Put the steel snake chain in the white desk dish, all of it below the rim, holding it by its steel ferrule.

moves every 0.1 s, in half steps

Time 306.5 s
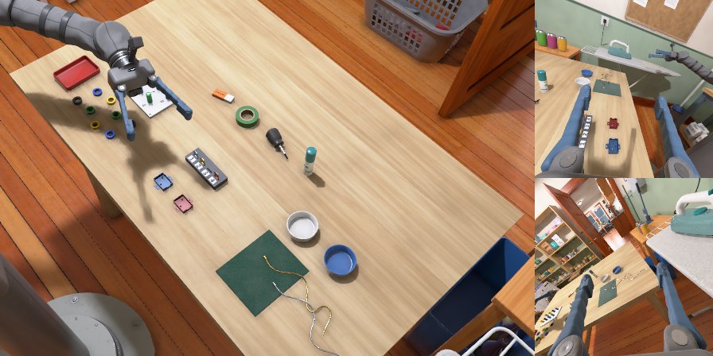C558 R495728277576519562552540424124e363732235 L452738432553516417418486445124e336713501

L500500500500500500460
L511504487502500501460
L529510469505498503460
L552520442510496506500
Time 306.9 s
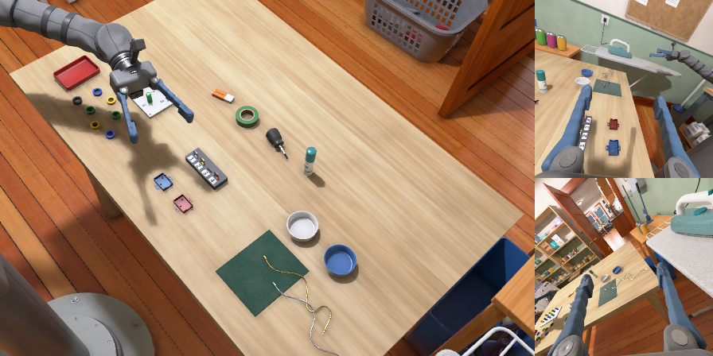C558 R495728277576519562552540424124e363732235 L454739430554517417418486444111e338713501

L575528419514494506460
L589534403517492508460
L598538396519492509460
L599540394521492509460e642466479
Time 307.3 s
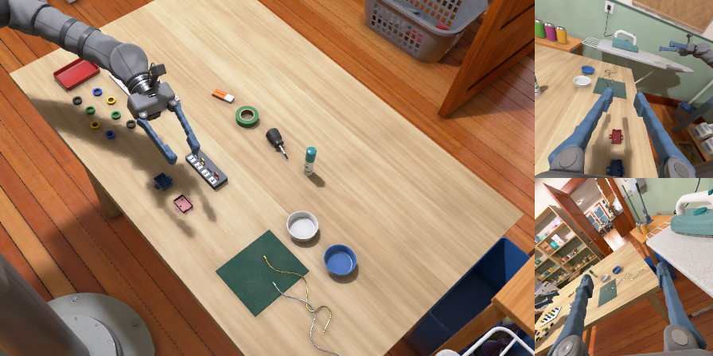C558 R495728277576519562552540424124e363732235 L467744416555526421421487441036e352714499

L599540394522492511470
L599542392522492511500
L599544394522490511500
L599548394521490509500
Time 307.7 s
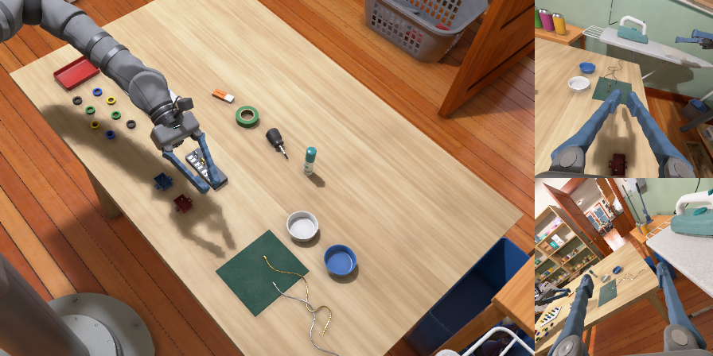C558 R495728277576519562552540424124e363732235 L482750399556537426423489437012e376707494

L598550396521490509500
L598554398521492509500
L599556400522492511500
L599560402522490511500
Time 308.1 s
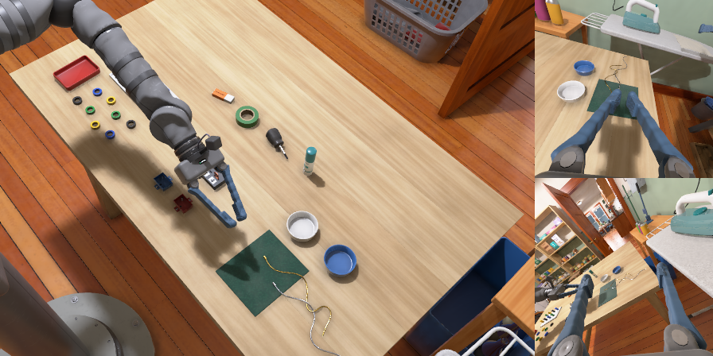C558 R495728277576519562552540424124e363732235 L497758382557547432426492433012e400694479

L598562402524490510500
L596568403523490508500
L594574405523490508500
L586580414521490509500
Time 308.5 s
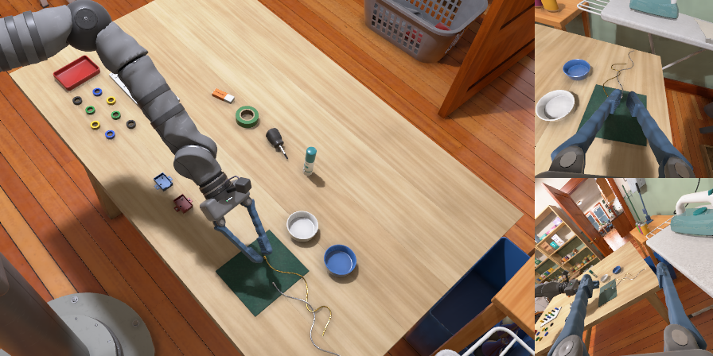C558 R495728277576519562552540424124e363732235 L511769367557557440429496430012e419687455

L574580423519492507500
L558574440516492506500
L540564458512494505500
L526546474509494504500
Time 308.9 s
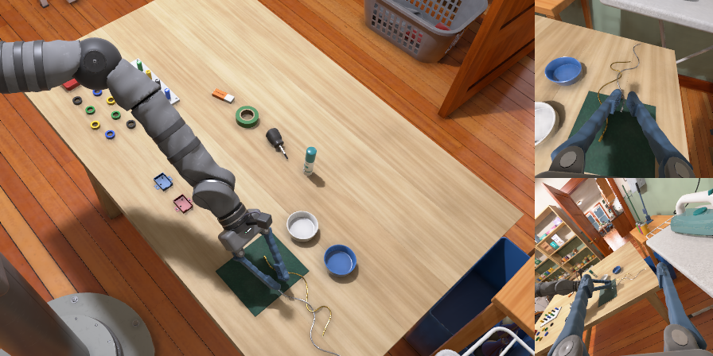C558 R495728277576519562552540424124e363732235 L520780358556563446431499427012e426692435

L513528488
L507514494
hold
hold
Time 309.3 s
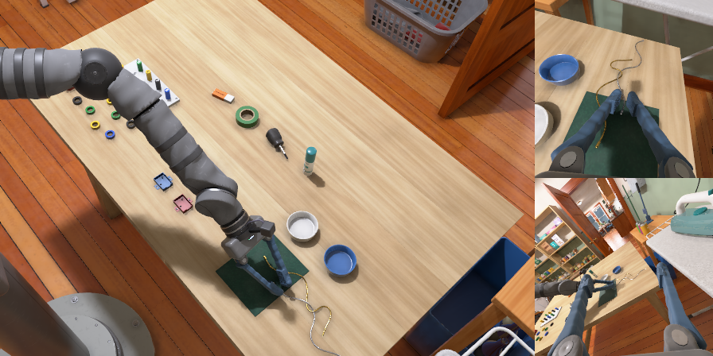C558 R495728277576519562552540424124e363732235 L521783357556564448432500426012e427694430

hold
hold
L498502501
L498506501
L496508499
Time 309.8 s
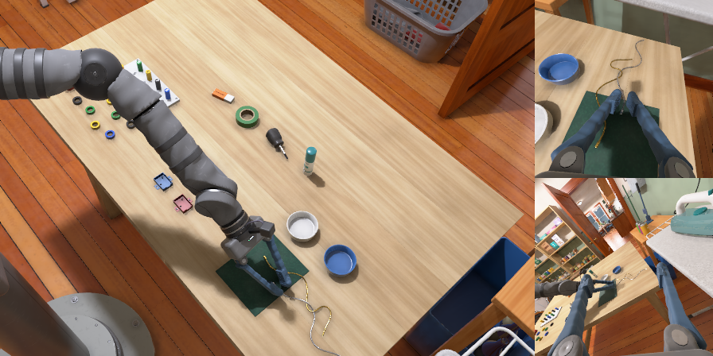C558 R495728277576519562552540424124e363732235 L520783357557564448433500426012e427694429

L493510498
L495512497
L496514499
L498514501
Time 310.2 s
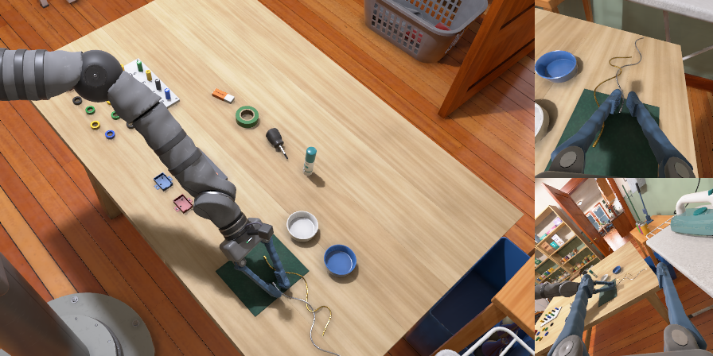C558 R495728277576519562552540424124e363732235 L520785357557564448433500426012e427695429

L500514500
L500500500
hold
hold
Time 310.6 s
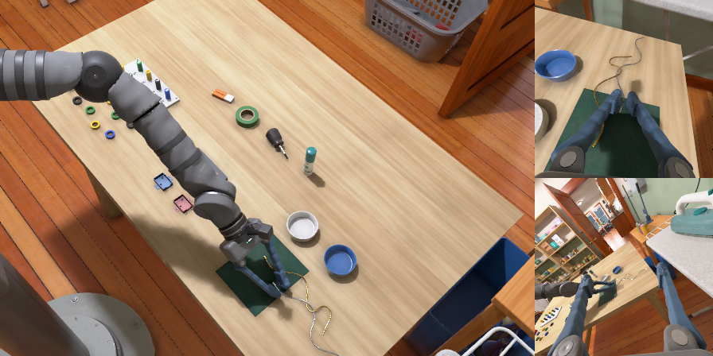C558 R495728277576519562552540424124e363732235 L520785357557564448433500426012e427695429

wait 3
L500504500500500500488
L500508500
L500510500
hold
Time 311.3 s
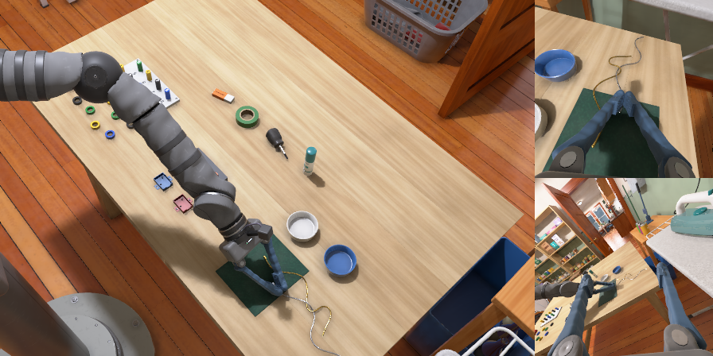C558 R495728277576519562552540424124e363732235 L520785356556564448432500426000e426695429

hold
hold
hold
hold
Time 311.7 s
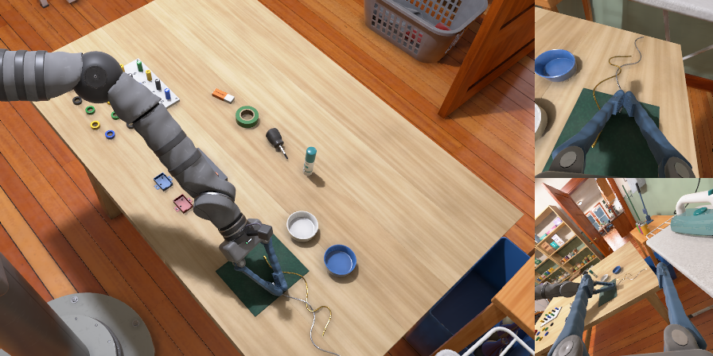C558 R495728277576519562552540424124e363732235 L520785356557564448432500426000e426696429

L498508507
L493508512
L486508516500496500500
L481508520501492502500
L474508520501490504500
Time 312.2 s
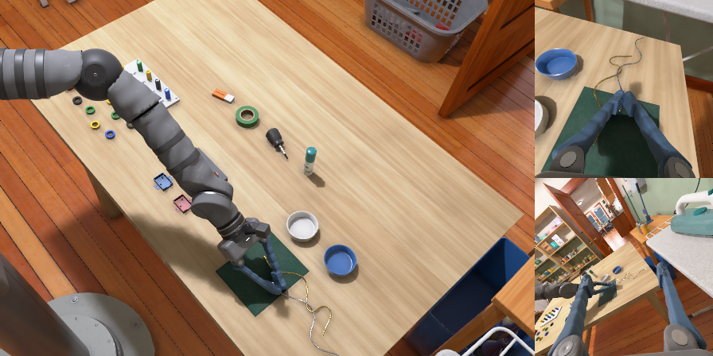C558 R495728277576519562552540424124e363732235 L519785358558563448434500425000e427694430

R500500500 L472508520503488503500
L471508516503486503500e507442467
L471508516504486505500e505448467
L471508514504486505500e504458476
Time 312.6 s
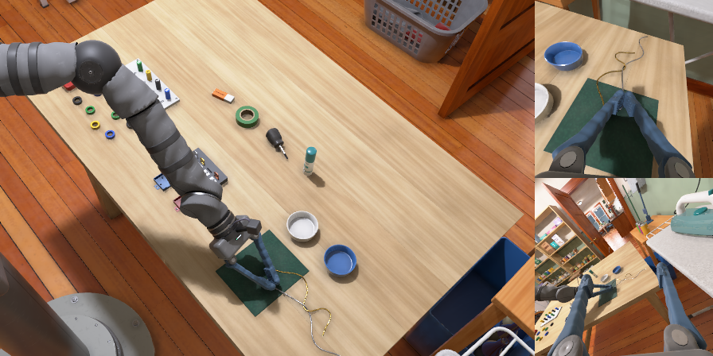C558 R495728277576519562552540424124e363732235 L515785360562563452439500421000e428685426

L471508514504486505500e502464483
L468508513504486505500e501472487
L470508510503486503500e500476492
L470508510503486503500e500480492
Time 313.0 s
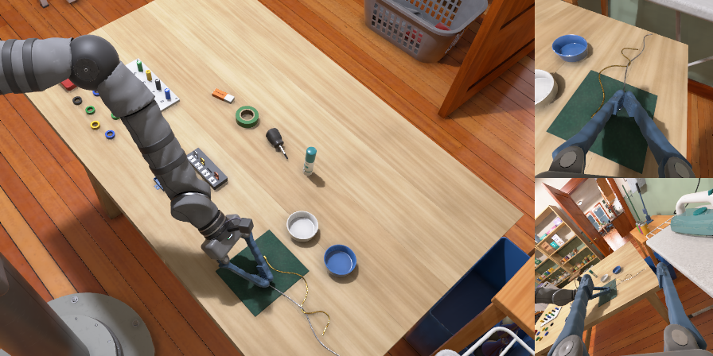C558 R495728277576519562552540424124e363732235 L511785362564564458445500417000e428680425

L470508510503486503500e500480492
L470508510501486504500
L467508509501486504500
L467508509501486504500e500484494
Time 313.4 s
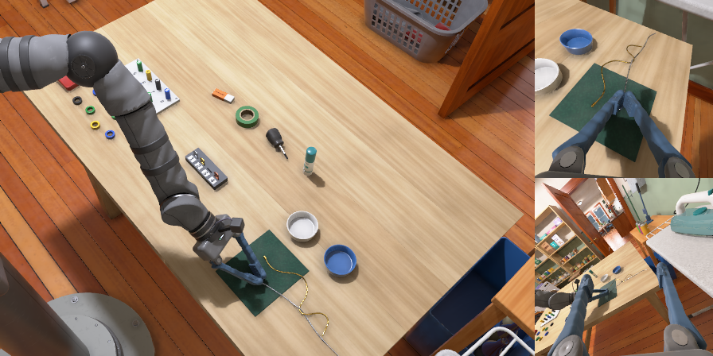C558 R495728277576519562552540424124e363732235 L508785363566565463451500413000e428677424

L467508509501486502500e499488496
L467508509501486502500e500492500
L467508509501486502500e499494502
L467508507501486504500e499496502
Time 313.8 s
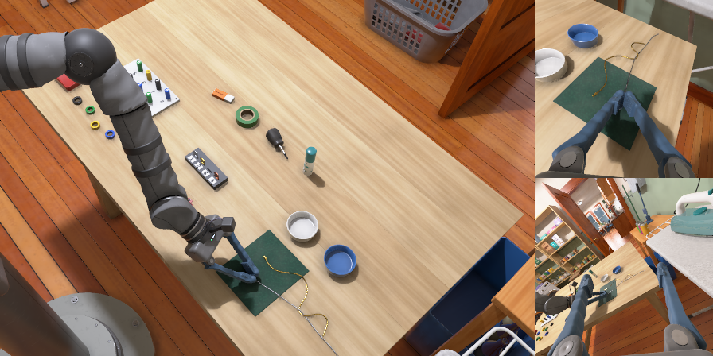C558 R495728277576519562552540424124e363732235 L504785364569565468458500409000e427675423

L467508507501488504500e499498504
L469508507501488504500e499500504
L467508507501488504500e500500506
L467508507501486502500e498506509
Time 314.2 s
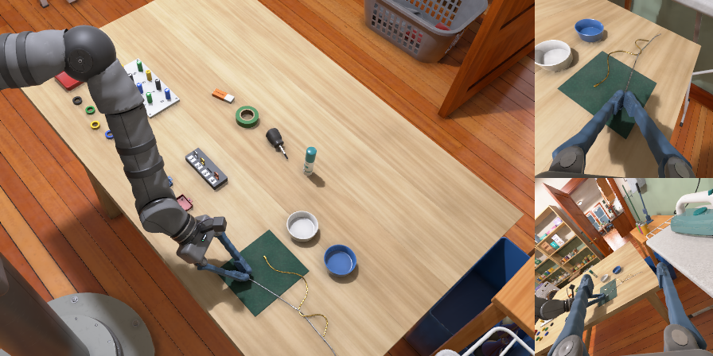C558 R495728277576519562552540424124e363732235 L500785365571565473464500407000e427675424

L467508507501486502500e499508511
L467508507501486504500e499510511
L469508507501486504500e499510511
L467508507501486504500e499510513
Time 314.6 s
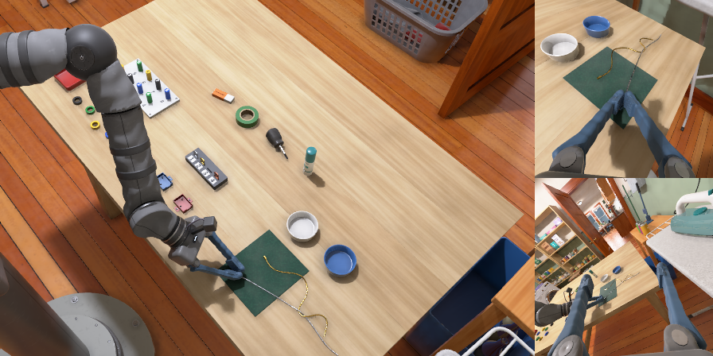C558 R495728277576519562552540424124e363732235 L496785366572565478471500404000e427676426

L467508507501486504500e500514515
L467508507501486504500e498516515
L467508507501486504500e498518515
L468508505502488506500e499516513
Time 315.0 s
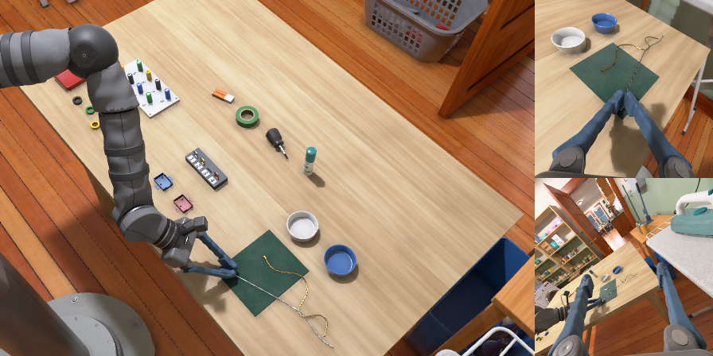C558 R495728277576519562552540424124e363732235 L492785368574565484479500402000e427678429

L474506503501488504500e499516511
Le498514509
hold
hold
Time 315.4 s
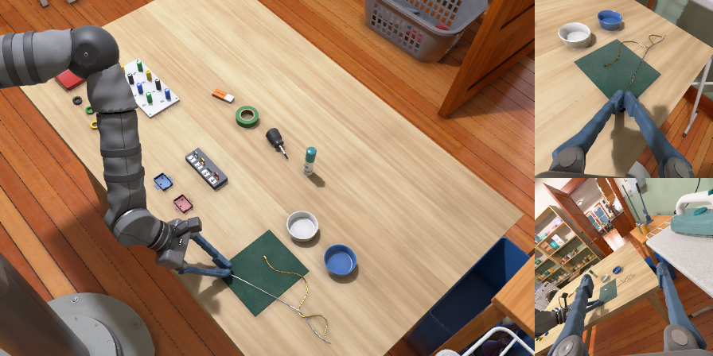C558 R495728277576519562552540424124e363732235 L489785368574566488484501401000e427680430

hold
hold
L492506500e498508509
L487506499499500502500e498514515
L484506500e496520522
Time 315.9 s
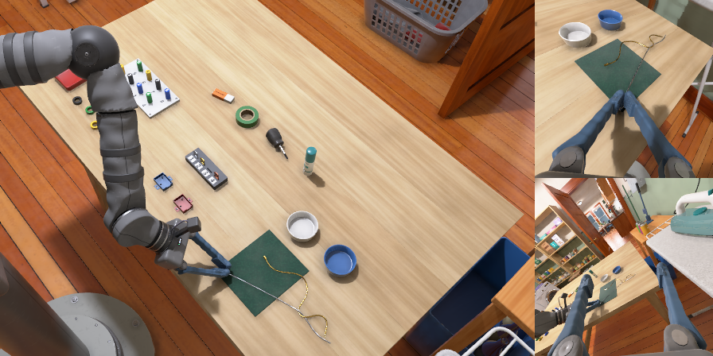C558 R495728277576519562552540424124e363732235 L489785368574566488484500401000e427681431

L482506501e496522524
L485506500e497514518
L490504501501500502517e498510509
L494504500501500502500e499506504
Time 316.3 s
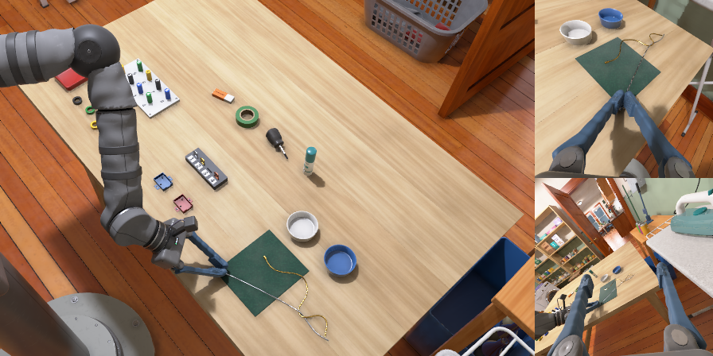C558 R495728277576519562552540424124e363732235 L487785368574566488484500401000e426683434

hold
L496504499
hold
hold
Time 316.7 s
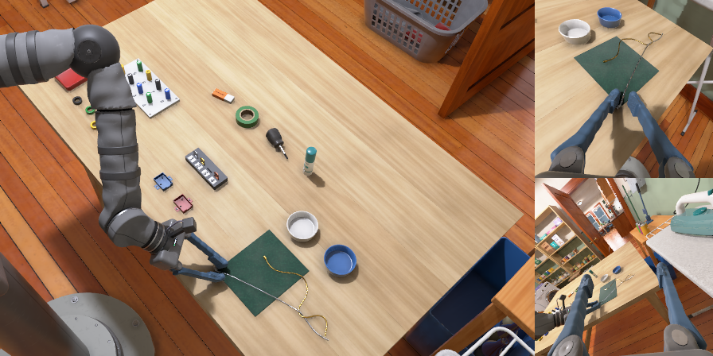C558 R495728277576519562552540424124e363732235 L487785367574567488484500401016e426683434

L500506506
L493504506e497508511
L489500505e495512518
L488502503e494520522
